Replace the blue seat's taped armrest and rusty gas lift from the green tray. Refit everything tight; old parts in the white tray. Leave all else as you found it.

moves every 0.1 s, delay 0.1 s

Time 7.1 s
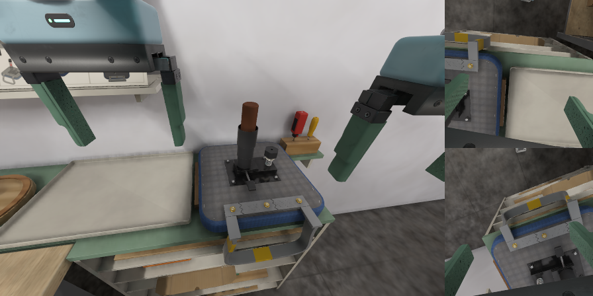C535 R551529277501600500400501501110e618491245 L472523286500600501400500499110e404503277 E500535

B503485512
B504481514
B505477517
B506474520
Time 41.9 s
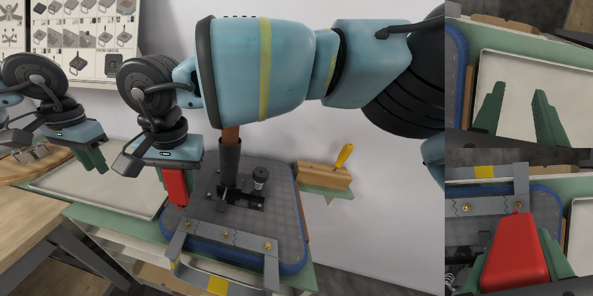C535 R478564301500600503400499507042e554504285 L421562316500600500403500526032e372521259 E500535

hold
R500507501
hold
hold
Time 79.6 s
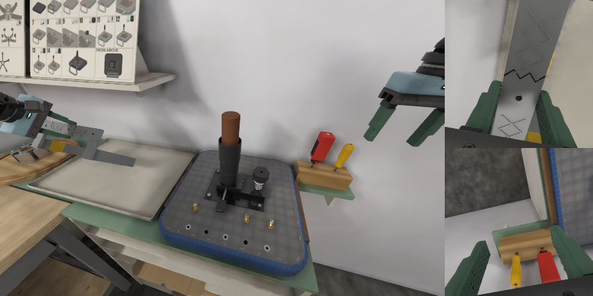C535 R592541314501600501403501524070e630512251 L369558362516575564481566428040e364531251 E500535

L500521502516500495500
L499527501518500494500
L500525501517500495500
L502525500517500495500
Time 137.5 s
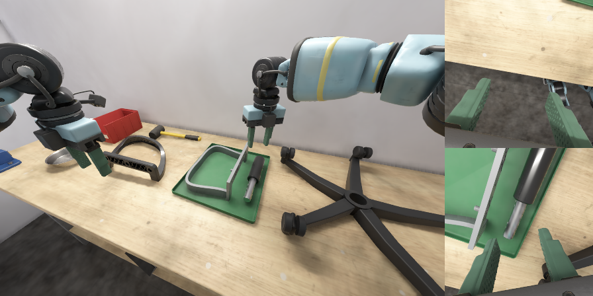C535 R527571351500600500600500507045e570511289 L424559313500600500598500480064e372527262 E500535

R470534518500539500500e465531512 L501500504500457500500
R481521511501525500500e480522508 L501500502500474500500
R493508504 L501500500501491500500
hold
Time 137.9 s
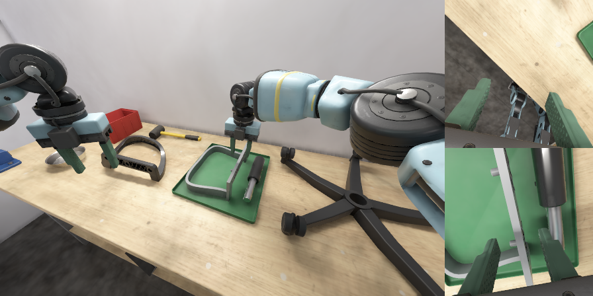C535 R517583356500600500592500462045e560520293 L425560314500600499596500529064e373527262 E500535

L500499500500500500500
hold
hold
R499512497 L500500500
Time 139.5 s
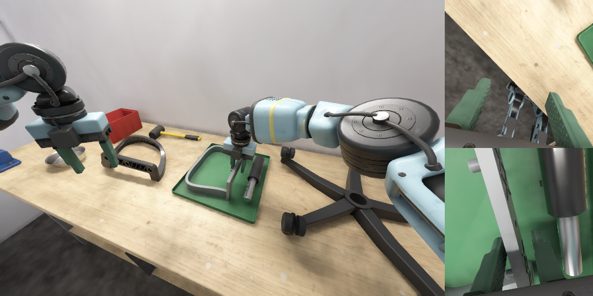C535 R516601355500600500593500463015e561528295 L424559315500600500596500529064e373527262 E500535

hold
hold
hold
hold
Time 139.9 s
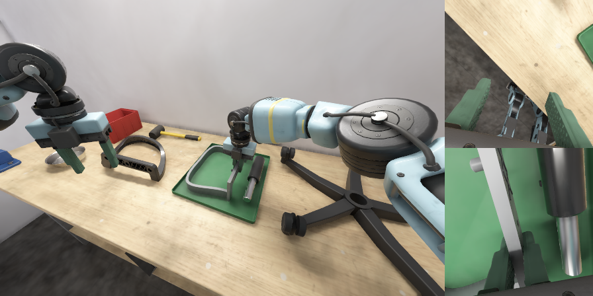C535 R516601355501600499593499463011e561528295 L424559315500600500596500529064e373527262 E500535

R500482500
R500465499501499501500
R504454494502493502500
R509455485501485502500
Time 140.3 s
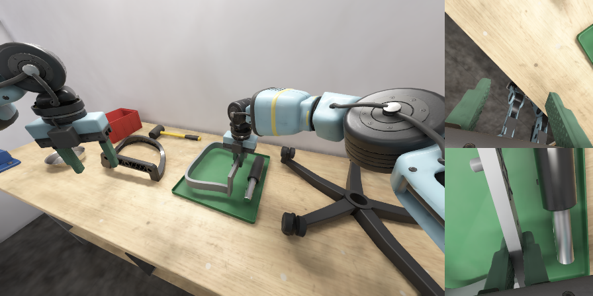C535 R517590353501600499594499467011e563521293 L424559314500600500596500529064e373527262 E500535

R516460477501477501500
R521466470501470501500e540468483
R523469466501467501500
R522469466501467501500
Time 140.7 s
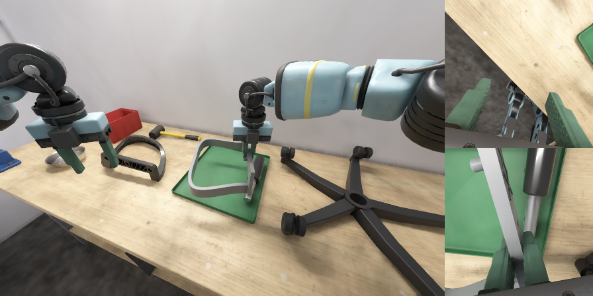C535 R526575342501600500600499509011e578509287 L424559315500600500596500529064e372527262 E500535

R523470466501467501500
R523469468500466501500
R523469471500466501500
R523470476500467501500
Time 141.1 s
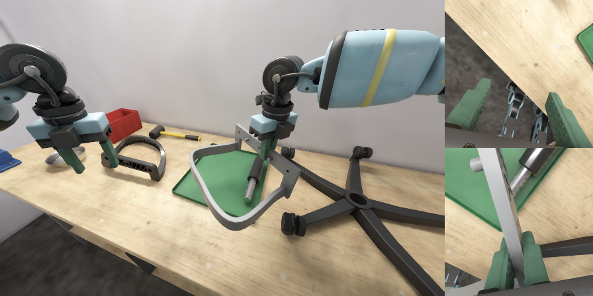C535 R536563328502600500582499558011e594503278 L424560315500600500596500529064e372527262 E500535

R523471481500467502500e527495482
R523472486500467502500
R523471489500467501500
R524472492500467500500
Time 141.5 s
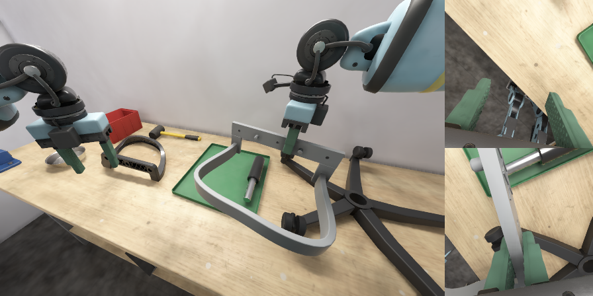C535 R546551321501600500542499591011e605502272 L424560315500600500596500529064e372527262 E500535

R523471494500467501500
R523471495500467501500e513500490
R523471495500468501500e512499489
R522471494501468502500e513501489
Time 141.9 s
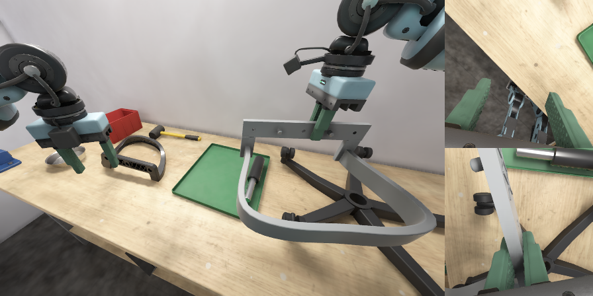C535 R556539319500600501492499600011e611502267 L424560315500600500596500529064e372527262 E500535

R522470493503468504500e516503487
R521468492506469506500
R519467490508470508500
R518467488510471511500
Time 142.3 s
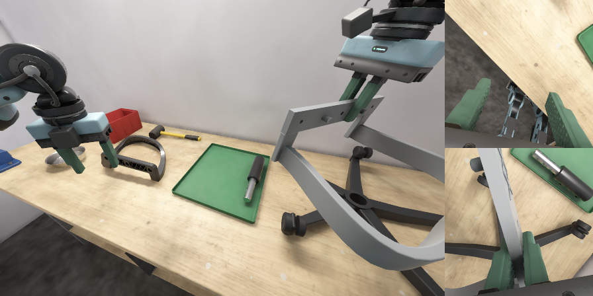C535 R565525316490599508447487584011e619505261 L424559315500600500596500529064e372527262 E500535

R516467486511473514500
R514466484512474515500
R513465483513475516500e519511481
R512465483513476517500e516511483
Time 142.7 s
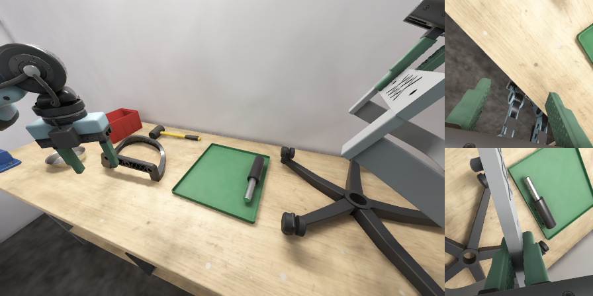C535 R571511309462591517424459551011e629510252 L424560315500600500596500529064e372527262 E500535

R512465482513476518500e513511487
R512468483512477516500e509510492
R508479490507486510500e504504496
R503493497
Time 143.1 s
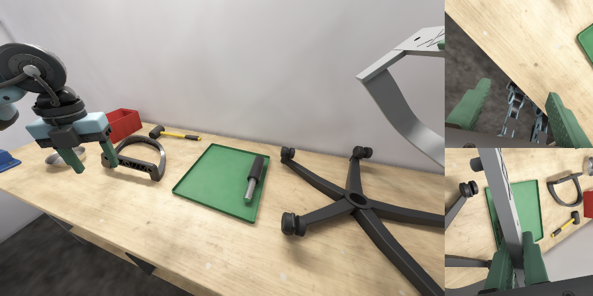C535 R576499303437576515426435518011e633515248 L424559315500600500596500529064e372527262 E500535

hold
R499499500
hold
hold
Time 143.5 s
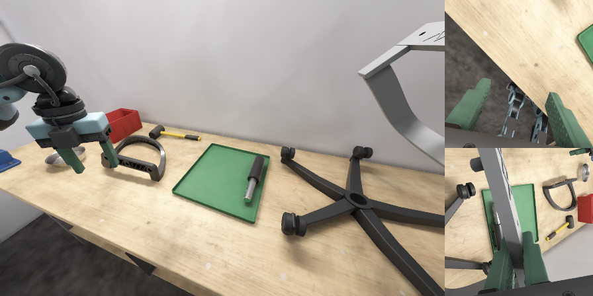C535 R575499303437576515426435518011e633514248 L424559315500600500596500529064e372527262 E500535

B500500497
B500500489
B500500476
R501499499 B500500464
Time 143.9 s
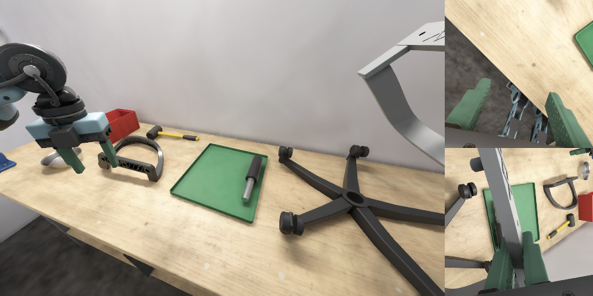C535 R575499303437576515426436518011e633514248 L424559315500600500596500529064e373527262 E500535

B500500453
B500500443
B500500435
B500500429
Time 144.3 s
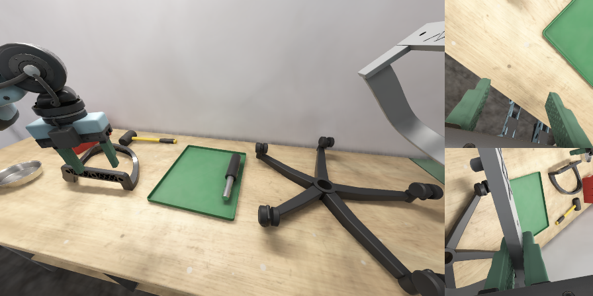C535 R576499303437576515426435518011e633514248 L424559315500600500596500529064e373527262 E500535

B500500425
B500500424
B500500424
B500500425
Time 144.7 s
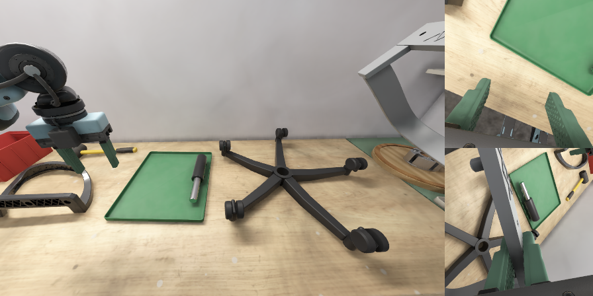C535 R576499303437576515426435518011e633514248 L424559315500600500596500529064e372527262 E500535

B500500430
B500500437
B500500445
B500500455
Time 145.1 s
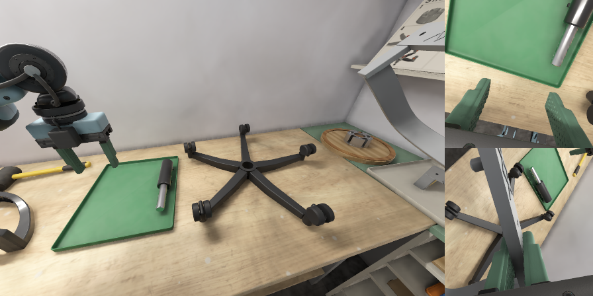C535 R575499303437576515426435518011e633514248 L424559315500600500596500529064e372527262 E500535

B500500466
B500500478
B500500490
hold
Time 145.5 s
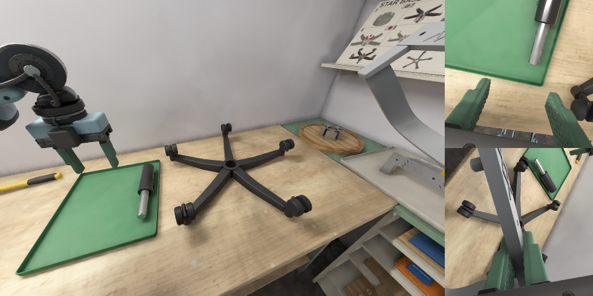C535 R575499303437576515426435518011e633514248 L424559315500600500596500529064e372527262 E500535

hold
L499509517 B500500500
L498518535
L498523543
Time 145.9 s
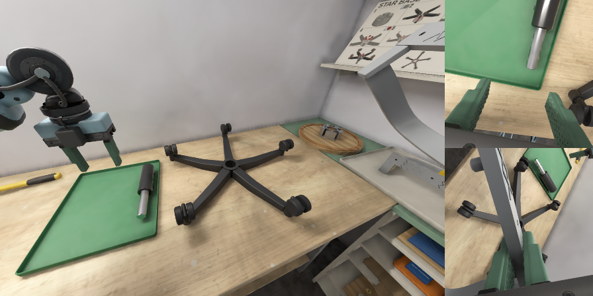C535 R575499303437576515426435518011e633514248 L424563322500600500596500529064e375528266 E500535

L497523543
L497524542
L497524541
L498526539
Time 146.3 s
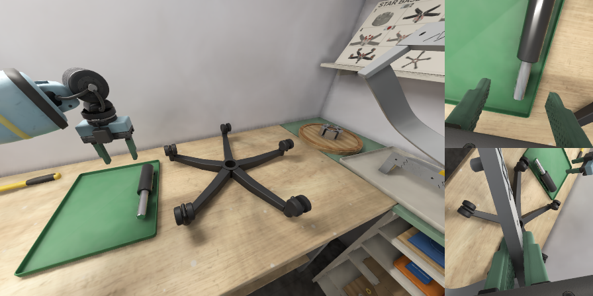C535 R575499303437576515426436518011e633514248 L423573340501600499596500529064e384532276 E500535

L498529538
L498533536
L497535533
L498536531
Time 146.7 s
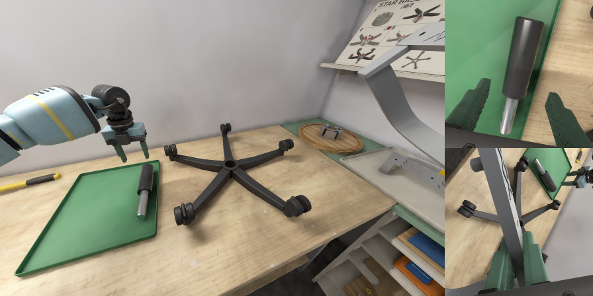C535 R575499303437576515426436518011e633514248 L422586355501600499596500529064e394538284 E500535

L498535528
L499523517
hold
hold
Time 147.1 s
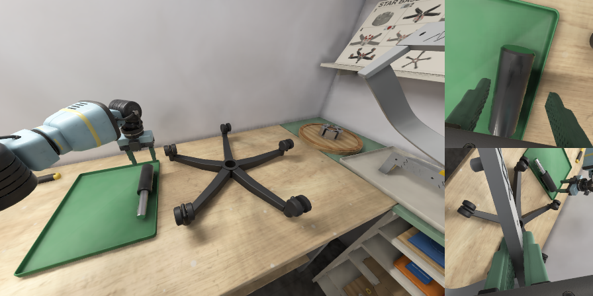C535 R575499303437576515426435518011e633514248 L422596363500600499596500529064e402542289 E500535

hold
L499509493500499500500
L499519486e482504490
L498523484500499500500
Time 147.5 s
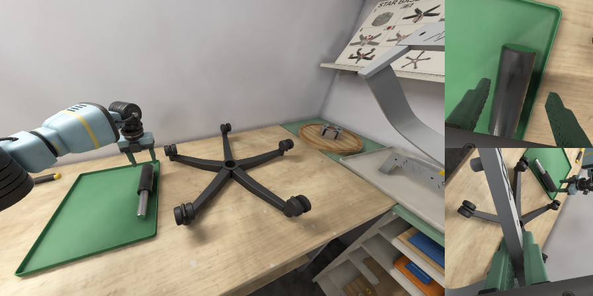C535 R575499303437576515426435518011e633514248 L421600360500600500595500530064e398544287 E500535

L499521487
L500522492500499500500
L500522497
L500522500
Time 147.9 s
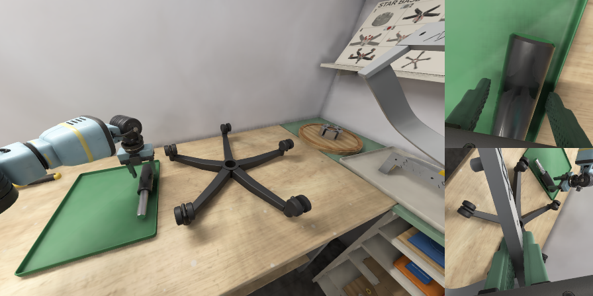C535 R575499303437576515426435518011e633514248 L421609357500600500595500531064e394547285 E500535

L500520500
L500513500
hold
hold
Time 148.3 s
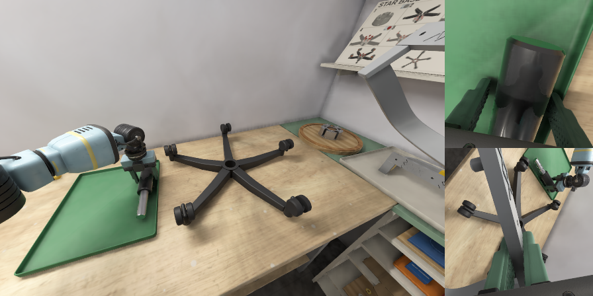C535 R575499303437576515426435518011e633514248 L421615357500600500595500531064e395550285 E500535

L500500500500500500460
L500500500500500500460
L500500500500500500460
L500500499500500500460
L500500499500500500490
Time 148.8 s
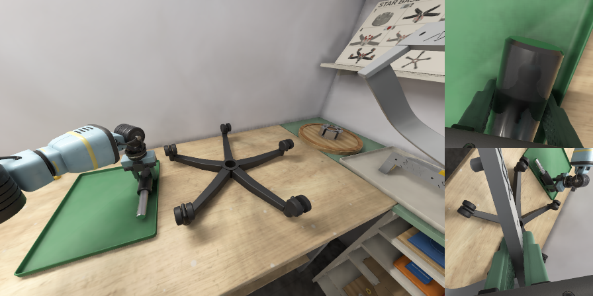C535 R575499303437576515426435518011e633514248 L421615357500600500595500532049e395550285 E500535

L500500499500500500490
L500500499500500500490
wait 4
L500487499510501503500
L502473499519501506500
L506464497523504506500
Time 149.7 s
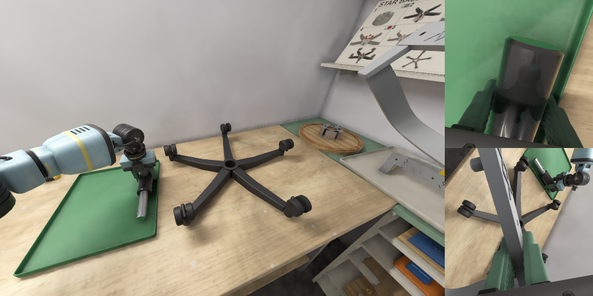C535 R575499303437576515426435518011e633514247 L421611356495599514595500531049e389547281 E500535

L512463495522507504500
L517464492520510504500
L520466491519511503500
L521466490519512502500
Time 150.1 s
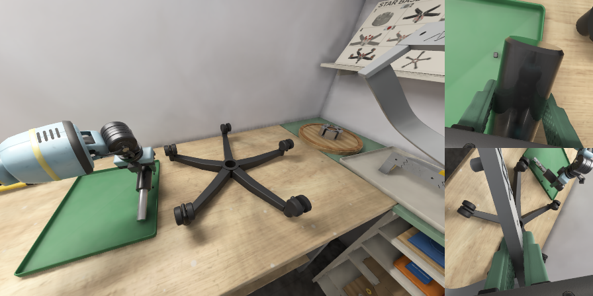C535 R575499303437576515426435518011e633514248 L428596354493589546598499518049e379542273 E500535

L520467488518513502500e487492485
L519465486518514501500e485492482
L518466483518515500500e482495478
L517466480517516499500e483498477
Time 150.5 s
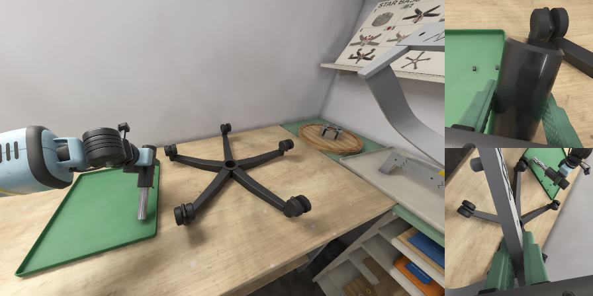C535 R576499303437576515426435518011e633515248 L436583348503572570600499497049e372540265 E500535

L517463479516516498500e484498476
L518459480514518498500e485497476
L520456481511519498500e488493479
L521454485505521499500
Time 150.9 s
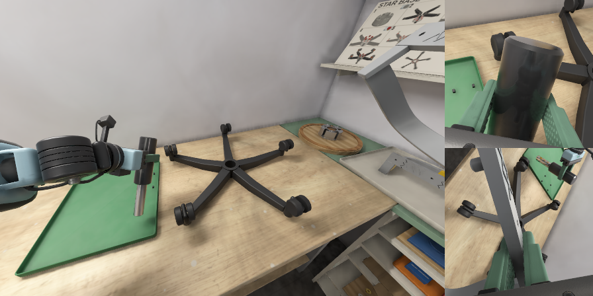C535 R575499303437576515426436518011e633515248 L444566340525555580596500470049e366538255 E500535

L521452488500522501500
L521450491499522501500
L522451491498522500500
L522451490499523499500
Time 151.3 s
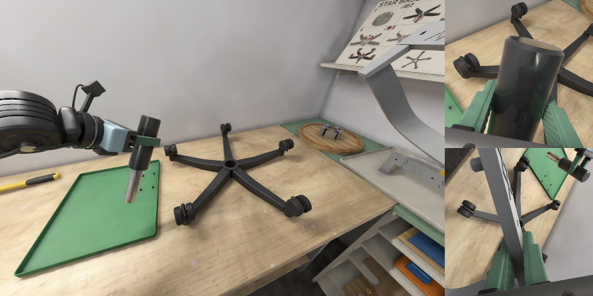C535 R575499303437576515426435518011e633514248 L453546335548556567581500441049e366532253 E500535

L523453489500523498500e507486507
L523457489501523497500
L524459488502524496500
L524461488503523494500
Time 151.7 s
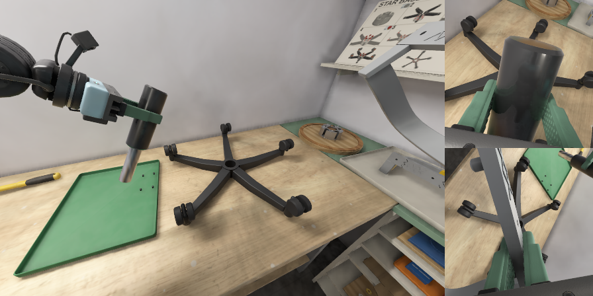C535 R575499303437576515426435518011e633514248 L463528330570553547556499417049e369527258 E500535

L525460488504522492500
L527456487505519488500
L529453486506515484500
L529452486507510481500e509502512
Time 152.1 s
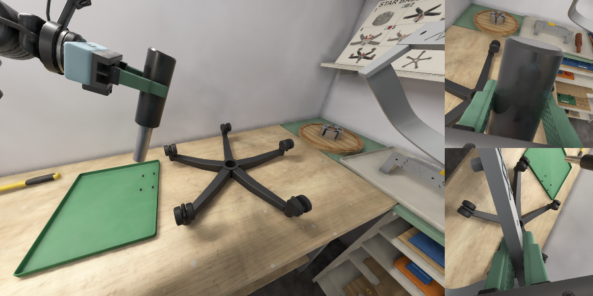C535 R575499303437576515426436518011e633514248 L475510324589536528530500405049e375528265 E500535

L526455488506505480500e507501509
L516471492504502487500e504500505
hold
hold
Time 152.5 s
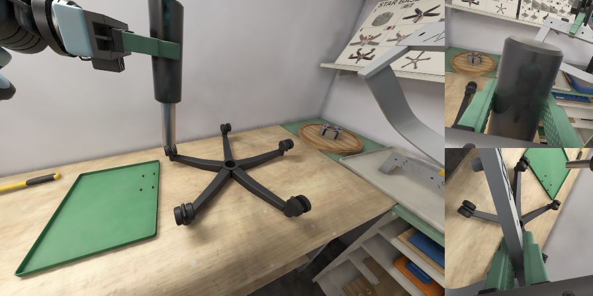C535 R575499303437576515426435518011e633514248 L482498321595517525525501403049e377529268 E500535

hold
B500500499
L500498499 B497498497
B492493493
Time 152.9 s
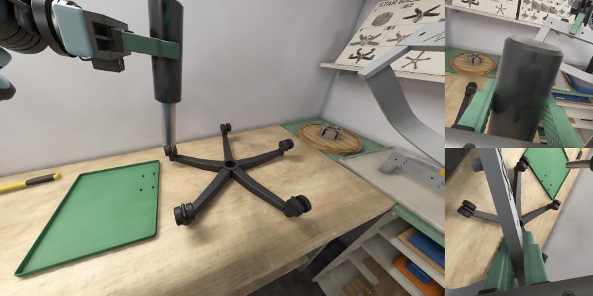C535 R575499303437576515426436518011e633514247 L482498321595518525525500403049e377529268 E500535

B487488487
B481484482
B476480477
B471476473
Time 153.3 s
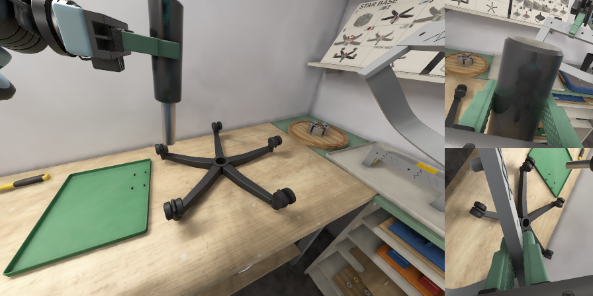C535 R575499303437576515426436518011e633514247 L482498321595518525525500403049e377529268 E500535

B467472468
B464470465
B461468463
B458466461
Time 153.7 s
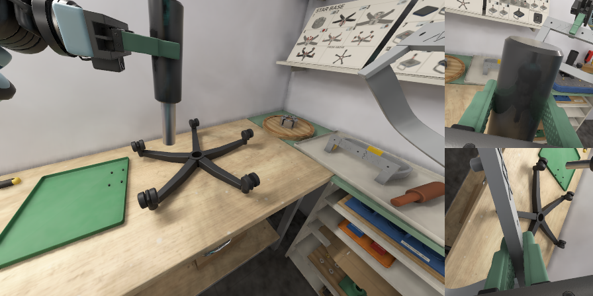C535 R576499303437576515426435518011e633514247 L482498321595518525525500403049e377529268 E500535

B457465459
B456464458
B456464458
B457465460
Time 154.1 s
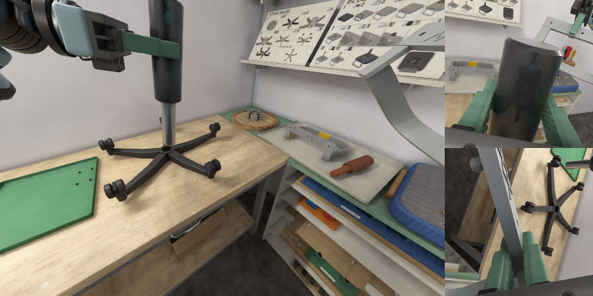C535 R576499303437576515426435518011e633514248 L482498321595518525525500403049e377529268 E500535

B458466461
B461468463
B464471465
B467473469
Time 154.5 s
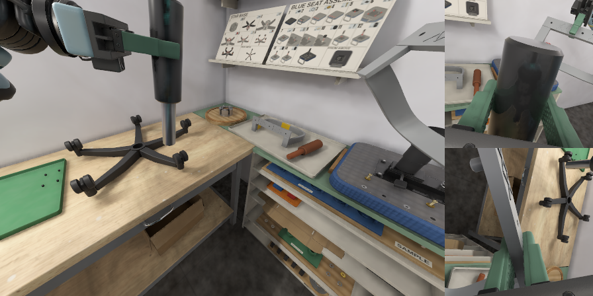C535 R575499303437576515426435518011e633515248 L482498321595518525525500403049e376529268 E500535

B471476473
B477480477
B482484481
B487488487
